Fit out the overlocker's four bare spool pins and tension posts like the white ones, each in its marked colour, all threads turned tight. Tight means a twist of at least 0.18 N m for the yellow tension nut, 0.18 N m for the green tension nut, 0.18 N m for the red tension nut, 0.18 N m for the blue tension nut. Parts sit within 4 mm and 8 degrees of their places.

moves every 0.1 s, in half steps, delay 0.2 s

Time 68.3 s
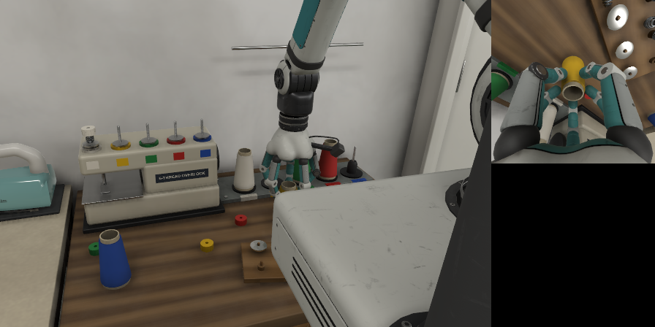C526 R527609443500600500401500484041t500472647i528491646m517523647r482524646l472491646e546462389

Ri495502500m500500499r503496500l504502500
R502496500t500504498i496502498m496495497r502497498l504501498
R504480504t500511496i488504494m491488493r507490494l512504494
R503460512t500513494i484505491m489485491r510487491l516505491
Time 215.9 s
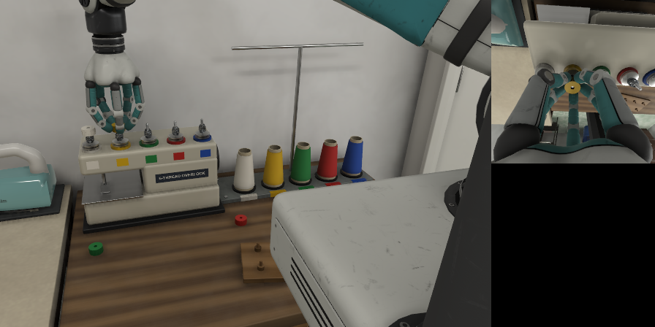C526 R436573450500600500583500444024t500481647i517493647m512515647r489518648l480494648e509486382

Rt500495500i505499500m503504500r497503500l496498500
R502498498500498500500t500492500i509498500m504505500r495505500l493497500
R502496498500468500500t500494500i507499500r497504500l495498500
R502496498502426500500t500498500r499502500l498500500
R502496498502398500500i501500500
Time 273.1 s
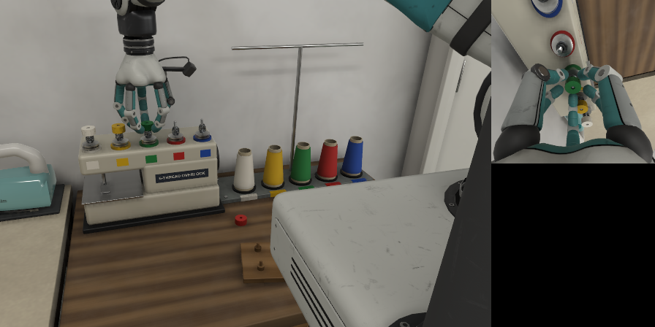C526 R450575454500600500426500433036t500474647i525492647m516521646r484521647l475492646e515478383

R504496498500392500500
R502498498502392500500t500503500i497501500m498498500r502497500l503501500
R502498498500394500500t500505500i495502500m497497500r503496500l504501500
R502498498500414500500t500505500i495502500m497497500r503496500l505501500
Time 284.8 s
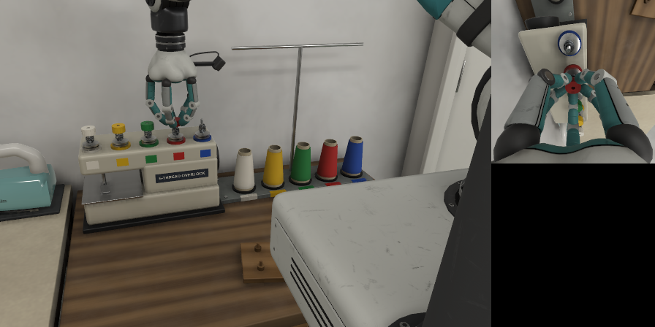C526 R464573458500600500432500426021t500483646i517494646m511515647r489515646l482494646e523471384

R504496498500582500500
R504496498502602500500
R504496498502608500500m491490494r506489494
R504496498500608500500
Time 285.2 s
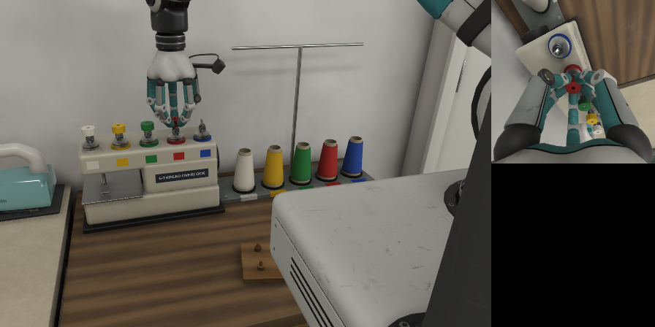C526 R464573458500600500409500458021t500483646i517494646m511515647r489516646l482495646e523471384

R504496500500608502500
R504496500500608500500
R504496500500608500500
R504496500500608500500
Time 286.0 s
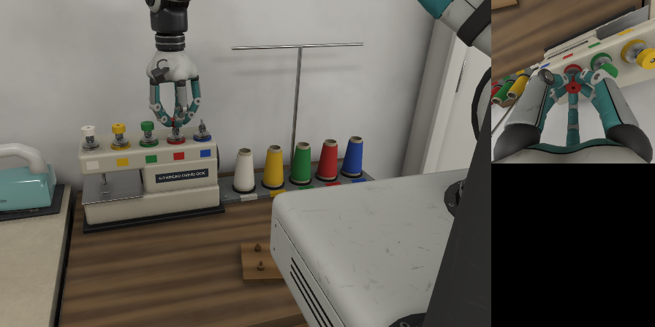C526 R464573458500600500457500590021t500483646i517494646m511515647r489515646l482494646e523471384

R506496501502608500500
R506496501500608500500
R506496501500608500500
R506496501500608500500
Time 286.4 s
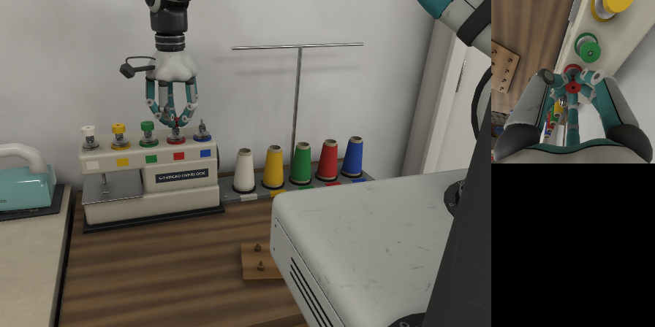C526 R464573458500600500534500594021t500482647i517494646m511515647r489515646l482494646e523471384

R506496499500608500500
R506496499500608500500
R506496499500608500500
R506496499500608498500
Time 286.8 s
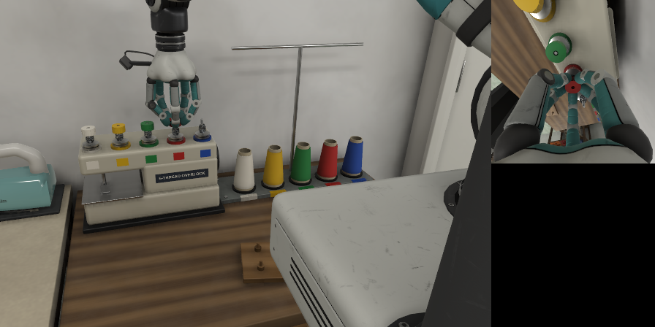C526 R464573458500600500590500543021t500482647i517494646m511515647r489514646l482493646e523471384

R504496498500608498500
R504496498500608500500m490492493r507492494l510506494
R504496498500602500500t500507497i492502496m493494495r505493496l508504496
R504496498500566500500t500502499i497501499m498498499r502498499l503501499
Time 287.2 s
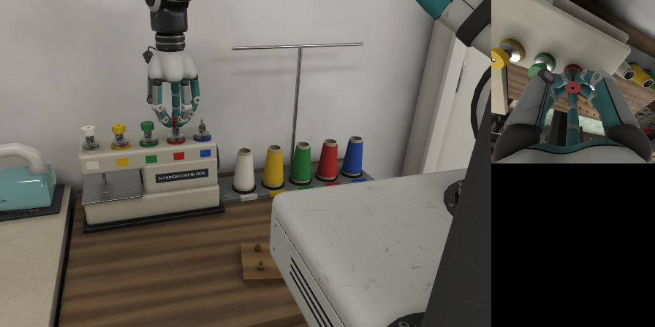C526 R464573458500600500594500467020t500482647i517494646m511515647r489514646l482493646e523471384

R504496498500526500500t500499500i501500500m501500500r500500499l500499500
Rr500500499
Rt500499500i501500500m500501500r500500499l499500500
Rm500501500r499501500
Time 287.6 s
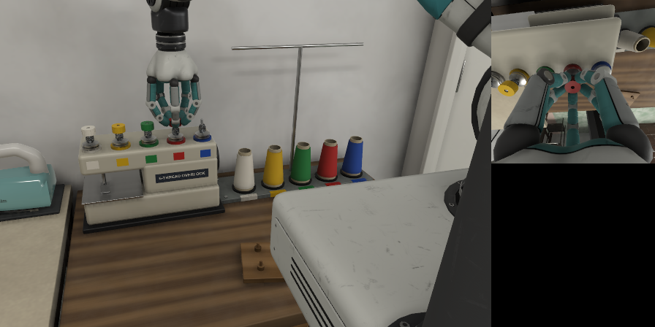C526 R464573458500600499574500433023t500480647i518494647m512516647r488515646l481493647e523471384

Rt500497499i503499499m502503499r498503500l497500499
Rt500494499i506498500m504505500r496505500l494499499
R504498498502484500500r497505500l494499499
R502498498502444500500t500497500m502503500l496499500
R502496498500408500500r500501501l500500501
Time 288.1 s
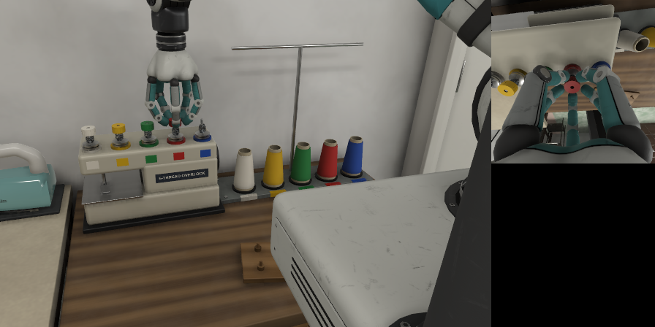C526 R465573458500600499575500434032t500476646i522492646m514519646r485519646l477492646e523471384

R502496498500394500500
R502498498500392500500
R502498498500390500500
R502498498500390500500
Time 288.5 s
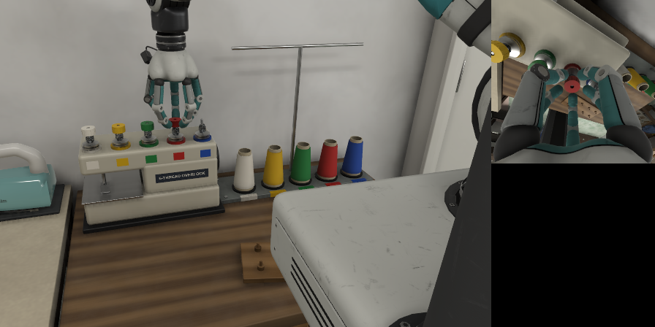C526 R465573458500600500600500493036t500474646i525492647m515521646r484521647l475492647e523471384

R502498498500392500500
R502498498500392500500
R502496498500392500500
R504496498500392500500
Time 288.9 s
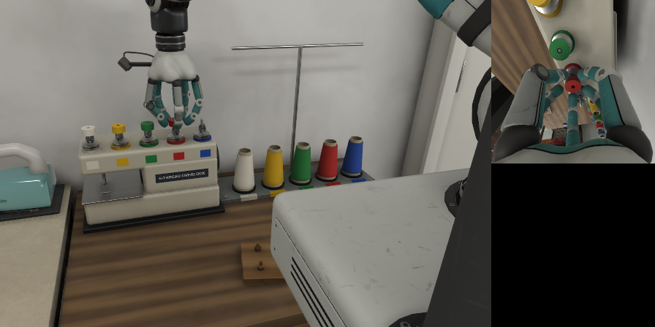C526 R464573458500600500575500567036t500474646i525492647m515521646r485521647l475492647e523471384

R504498498500392500500
R502498500500390500500
R502498500500390500500
R502498498500392500500
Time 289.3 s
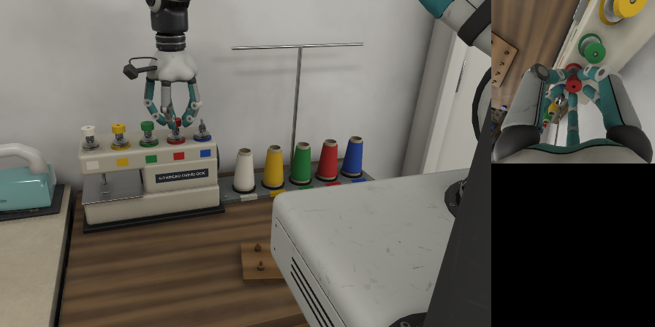C526 R465573458500600500504500600036t500474646i525492647m515521646r485521647l475492647e523471384

R504498498500392500500
R502496498500392500500
R502496498500392500500
R502498498500392500500
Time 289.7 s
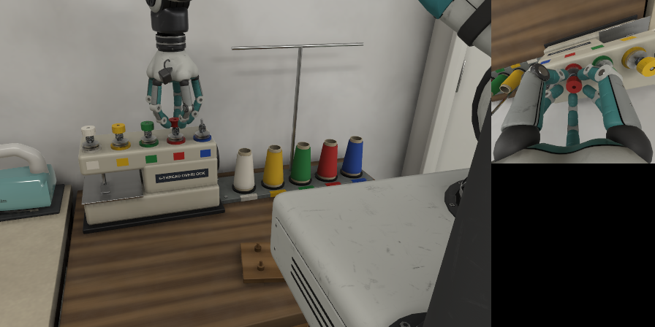C526 R465573459500600501431500573036t500474646i525492647m515521646r485521647l475492647e523471384

R502498498500390500500
R502498498500390500500
R502496498500392500500
R504498498500392500500
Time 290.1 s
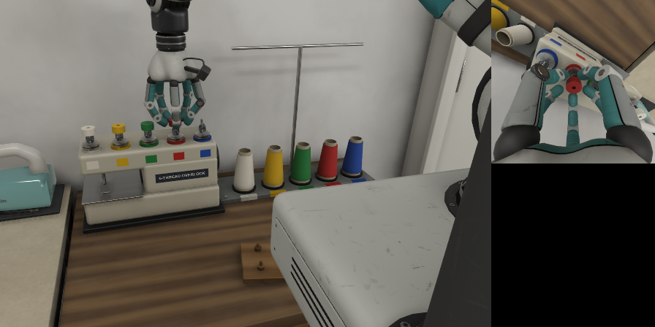C526 R464573458500600500400500501036t500474646i525492647m515521646r485521647l475492647e523471384

R504498498500392500500
R502498498500392500500
R502496498500392500500
R502498498500390500500
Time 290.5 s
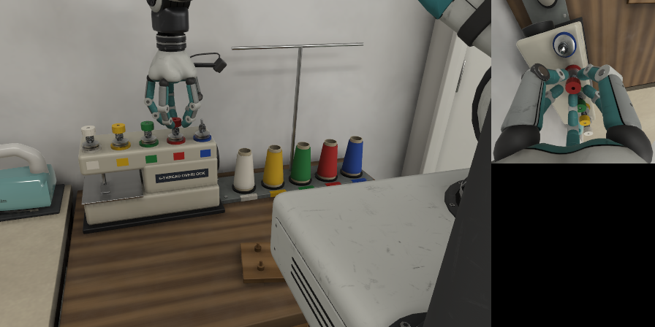C526 R465573458500600500429500430036t500474646i525492647m515521646r485521647l475492647e523471384

R502498498500390500500
R502498498500392500500
R504498498500396500500t500501500i499501500m500499500r501499500l502501500
R504498498500430500500t500505500i495502500m497497500r503496500l505502500
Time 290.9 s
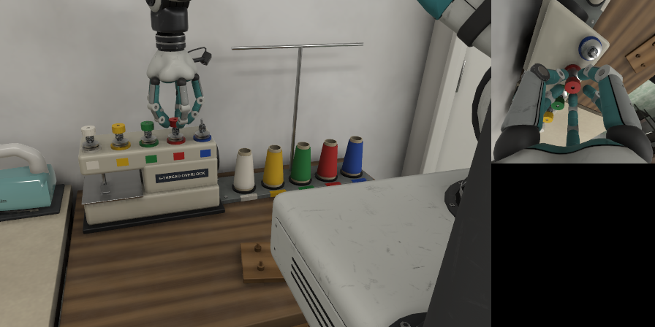C526 R464573458500600500501500400036t500474646i525492647m515521646r485521647l475492647e523471384

R504498498500472502500r504496500l506502500
Rt500505500i495502500m497497500r504496500l506502500
Rt500505500i495502500m497496500r504495500l506502500
Rt500505500i495502500m498496500r502497499l501500499
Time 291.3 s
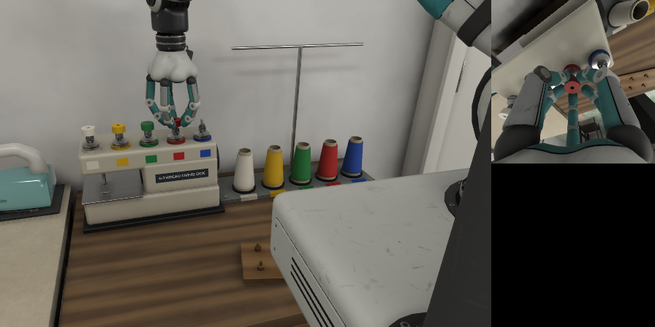C526 R465573458500600499541500409028t500478646i521493647m513519646r487517647l480493647e523471384

Rt500500499i495502500m498496500r500499499
R502498498500504500500t500499499i499500499m497496500
R502498498500540500500t500502499i497501498m500499499r502497498l503501498
R502498498500582500500t500506498i493502496m497496497r505493496l508503496
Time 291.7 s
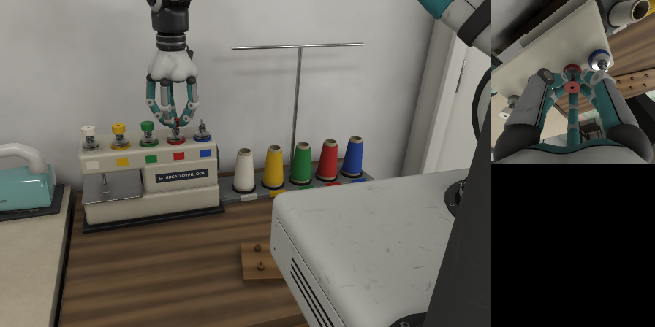C526 R465573458500600499540500409024t500480647i517494648m511515647r488517648l480493647e523471384

R502498498500604500500t500509496i488504494m494492494r508489494l513504494
R502496498500608500500t500510496i486505493m492490494r509486493l515504493
R502496500502608500500
R502496500502608500500m493491494
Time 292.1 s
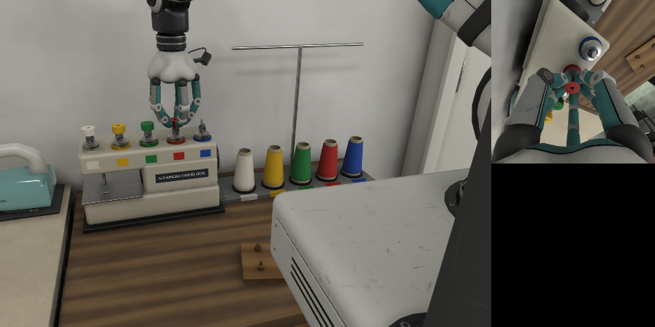C526 R465573458500600499483499401021t500482646i516494647m510514646r489517647l481495647e523471384

R502496500500610500500r507486492
R502498500500610500500i487506492m492490493
R504498500500608500500
R504496500500608500500
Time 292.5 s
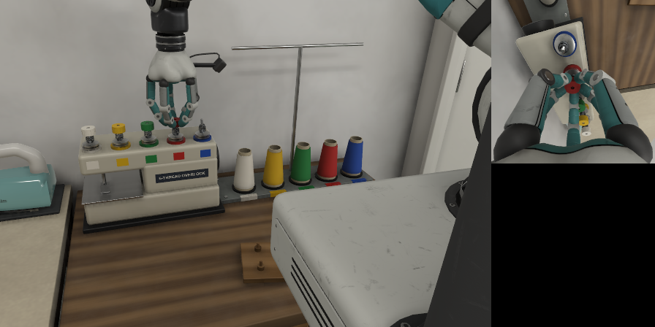C526 R464573458500600500418500443021t500482647i516494647m511514646r490517647l481495647e523471384

R504496500500610500500i487506493m492491494l514502493
R504496500500610500500
R504496500500608500500
R506498501500608500500
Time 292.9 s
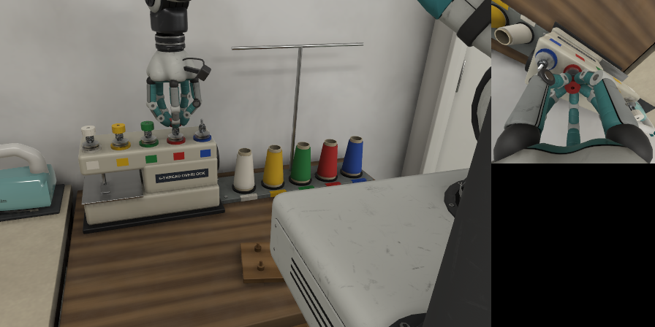C526 R464573458500600500402500519020t500482647i517494647m511514646r490517647l481495647e523471384

R506498501500610500500
R506496501500610500500
R506498501500608500500
R506498501500608500500
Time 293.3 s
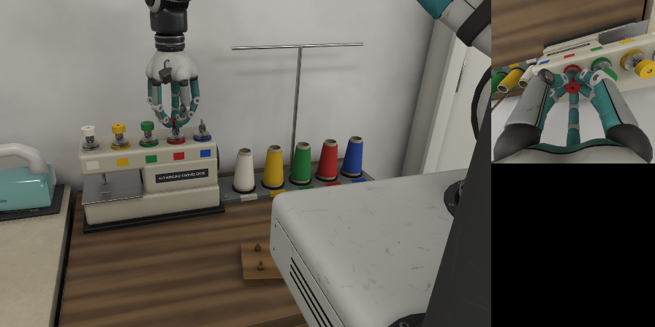C526 R464573458500600500445500584021t500482647i517494647m511514646r490517647l482495647e523471384

R508496501500610500500
R508498499500610498500
R506498499500608498500
R506498499500608500500t500509495i487507492m492492494r506486492l512503494
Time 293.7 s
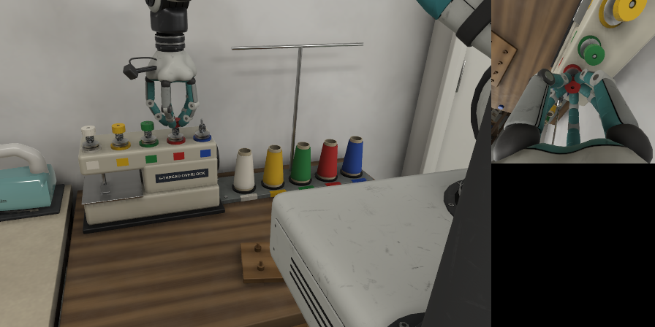C526 R464573458500600500522500598020t500482647i517494647m511514646r490516647l482494647e523471384

R506498499500610500500
R506498499500610500500
R506498497500608500500
R506496497500608500500
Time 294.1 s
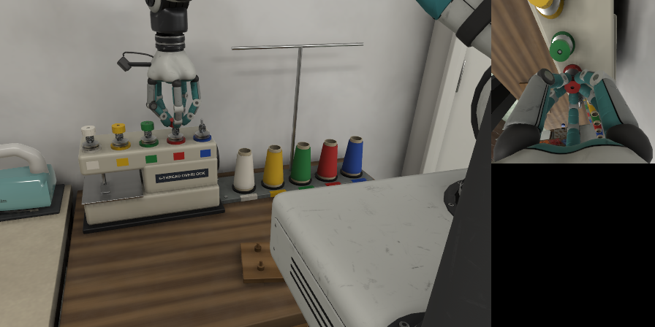C526 R464573459500600500585500553020t500482647i517494647m510514646r489516647l481494647e523471384

R506496497500608500500
R504498496500610500500
R504496496500610500500
R504496496500586500500t500505498i493504497m497496498r504493497l507502497
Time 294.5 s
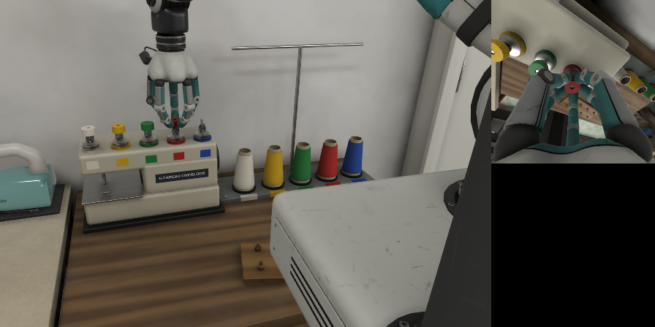C526 R464573459500600500597500476020t500482647i517494647m510514646r489516647l481494647e523471384

R504496498500544500500t500499500i500500501m500499500r501500500l501500500
Ri501500500m501500500r500501500l499500500
R502498498m500501499
Rt500500499i501500499m500501499r499500499l500500499
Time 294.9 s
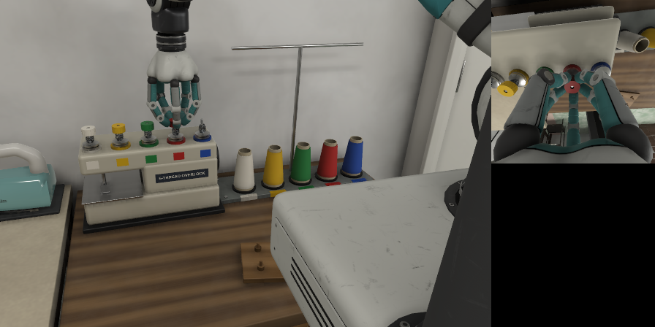C526 R465573459500600500574500433022t500480647i518494648m511514647r489517648l480494648e523471384

Rt500499499i501500499r499500499l499500499
Rt500495500i505499499m503504500r497504499l496498499
R502498498500498500500t500493500i507498499m504505500r496505499l494498499
R504498498500464500500t500495500r497503500l496498500
R504498498500422500500t500498500i503499500m502503501l498499500
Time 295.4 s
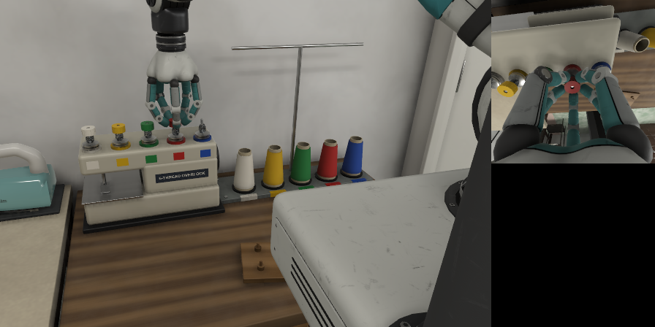C526 R464573458500600500574500433028t500477647i520493646m512517646r487519647l478493646e523471384

R502496498500398500500
R502496498500392500500
R502498498500392500500
R504498498500392500500
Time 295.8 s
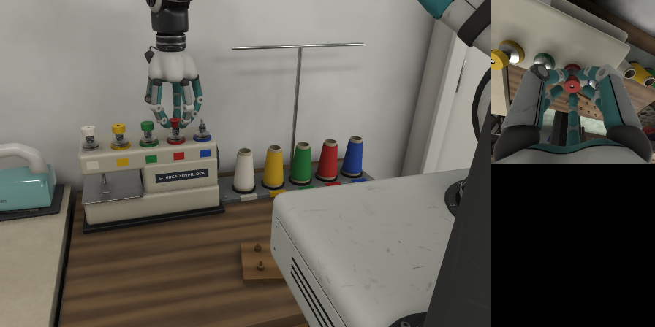C526 R464573458500600500599500483036t500474647i525492646m515521647r485522647l475492646e523471384

R502498498500390500500
R502498498500390500500
R502498498500392500500
R504498498500392500500
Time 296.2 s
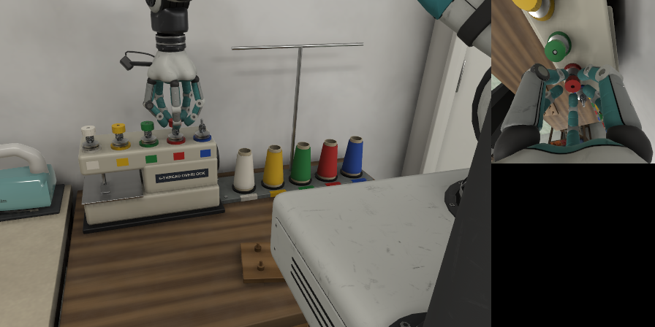C526 R465573458500600500581500559036t500474647i525492646m515521647r485522647l475492646e523471384

R502496498500392500500
R502496498500392500500
R502496498500392500500
R504498498500392500500
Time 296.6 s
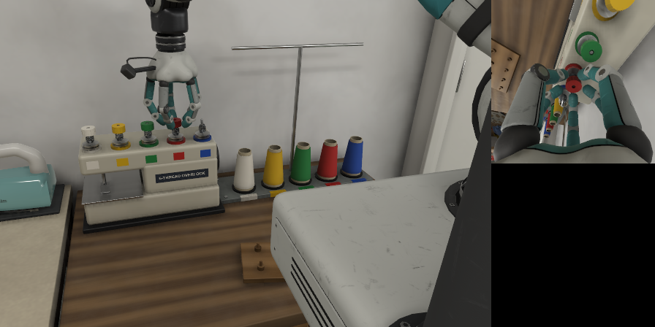C526 R465573458500600500514500599036t500474647i525492646m515521647r485522647l475492646e523471384

R502498500500390500500
R502498500500390500500
R502498498500392500500
R504498498500392500500
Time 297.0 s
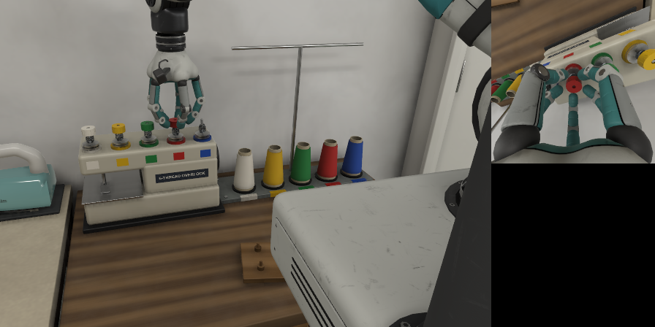C526 R464573459500600500439500579036t500474647i525492646m515521647r485522647l475492646e523471384

R502496498500392500500
R502496498500392500500
R502498498500392500500
R504498498500390500500
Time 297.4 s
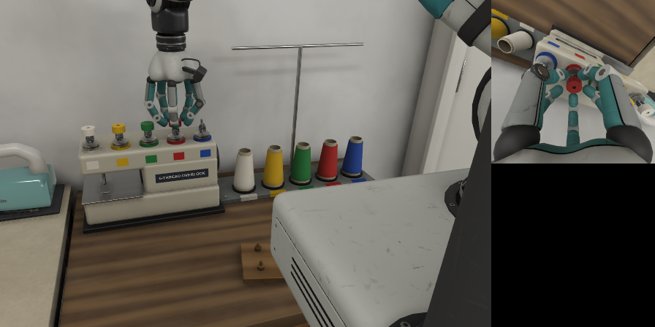C526 R464573459500600500401500512036t500474647i525492646m515521647r485522647l475492646e523471384

R504498498500390500500
R502498498500392500500
R502498498500392500500
R502498498500392500500
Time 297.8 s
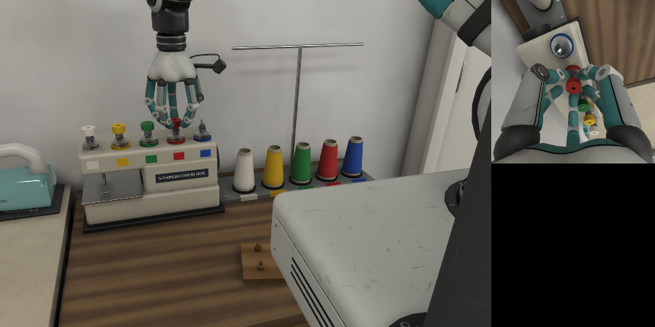C526 R465573458500600500422500437036t500474647i525492646m515521647r485522647l475492646e523471384

R502498498500392500500
R502498498500392500500
R502498498500390500500
R504496498500410500500t500503500i498501500m498497500r502497500l502501500
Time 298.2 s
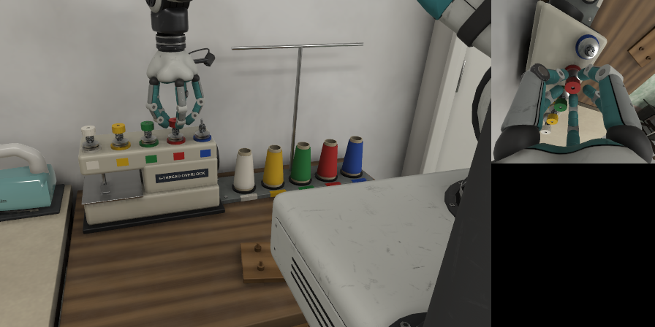C526 R464573458500600500490500400036t500474647i525492646m515521647r485522647l475492646e523471384

R504496498500452502500t500505500i496501500m497496500r503496500l504501500
Rt500505500m497496500r503495500
R502498498t500505500i496501500m496495500r503495500l504501500
Rt500505500i496502500m496495500r503495500l504501500
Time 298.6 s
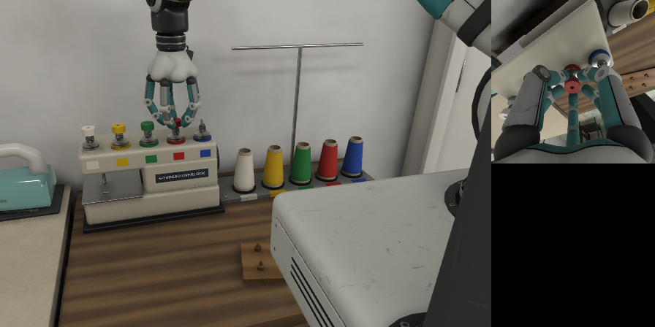C526 R465573458500600500541500409030t500477647i523492646m513518647r487519647l477493646e523471384

Rt500503500i496502500m496495500r503495500l504501500
Rt500500499i496502500m499499499r500499499l505502500
R502498498500520500500t500499499i496501500l500500499
R502500498500560500500i495501500l500500499
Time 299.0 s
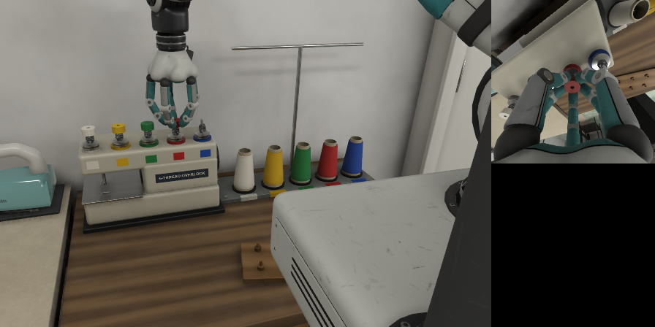C526 R465573458500600500540500409023t500480648i518494646m511515648r489516648l480493647e523471384

R502500498500594500500t500504498i497501498m495494497r504494497l505501497
R502498498500608500500t500508497i493503495m492490495r507490495l510503496
R502498500500608500500t500510496i489504493m490487493r509486493l514504494
R502496500500608500500i489505493m490488492
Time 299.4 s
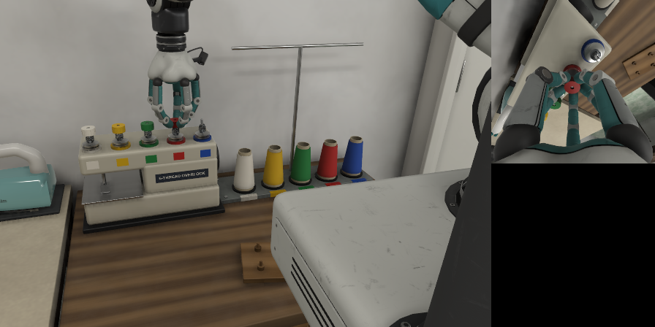C526 R465573458500600499493499400022t500480646i516494647m511514647r489516647l480494646e523471384

R504496500502610500500
R504498500502610500500
R504498500500608500500
R504498500500608500500
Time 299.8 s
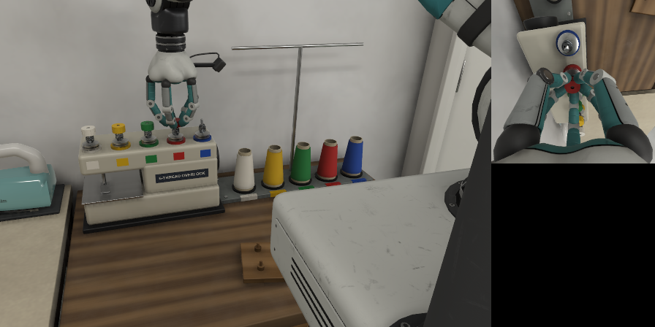C526 R464574458500600500424500435020t500481646i516493646m511513647r491516647l482495646e523471384

R504498502500610500500
R506496501500610500500
R506498501500608500500i490506494r506486493
R506498501500608500500
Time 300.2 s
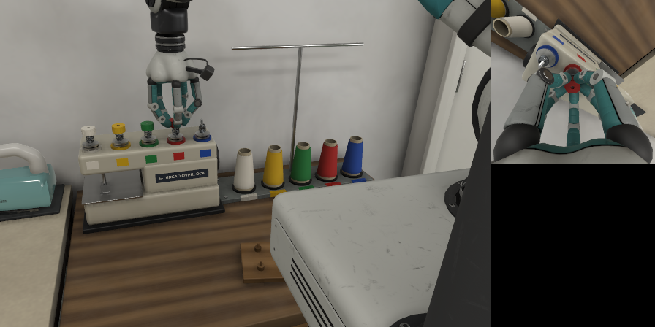C526 R464574458500600500400499509020t500481646i516493646m511513647r491516647l482495646e523471384

R506498501498610500500
R506498501498610500500
R506498501500608500500
R508498499500608500500i490507495m489489492r505486493l513502494
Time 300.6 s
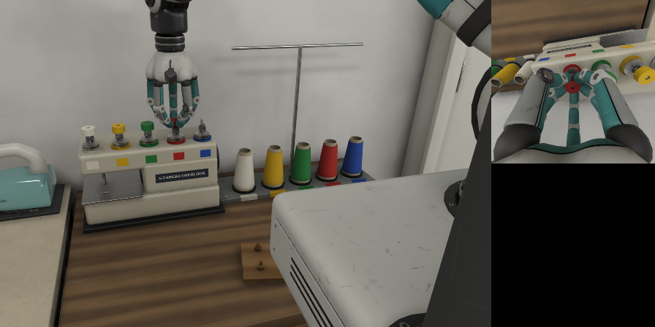C526 R464574458500600500437500578020t500481646i516493646m511513647r491516647l482495646e523471384

R508498499500610500500
R506498499500610500500
R506498499500608500500
R506498499498608500500
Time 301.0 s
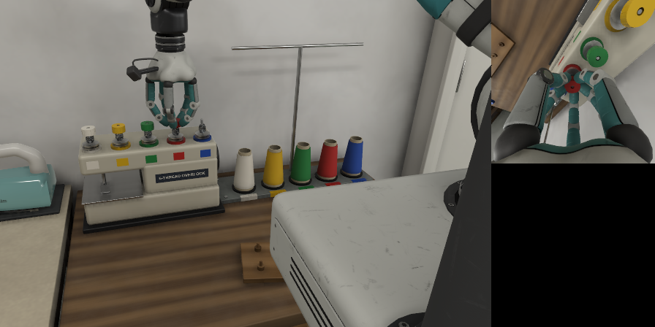C526 R464574459500600500512500599020t500481647i517493647m511513647r491515647l482494647e523471384

R506498497498610500500
R506498497500610500500
R506498497500608500500
R504498496500608500500
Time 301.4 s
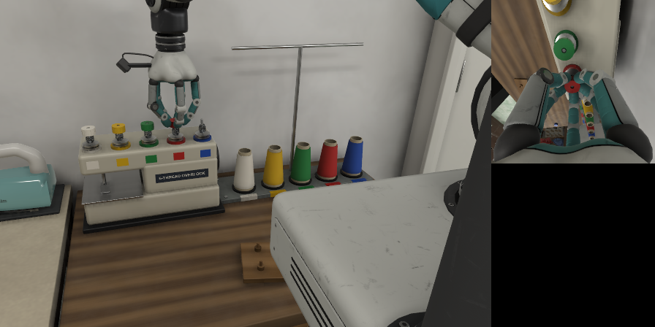C526 R464574459500600500579500561020t500481647i516493647m511513647r491515647l482494647e523471384

R504498496500608500500
R504498496500608500500t501510495i491507494r505486492l513503493
R504498498500610500500
R504498498500602500500t501507497i493506496m492492495r504489495l510503495
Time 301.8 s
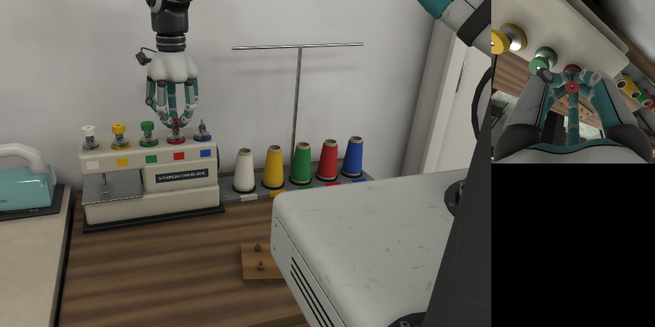C526 R464574459500600500599500486020t500481647i516493647m511513647r490515647l482493647e523471384

R502498498500566500500t500502499i498502499m498497498r502496498l504501498
R502498498500526500500t500499500i501500500m501500500r501500500l501500500
Ri501500500m501500500r500501500l499500500
Rt500499500i501500500m500501500
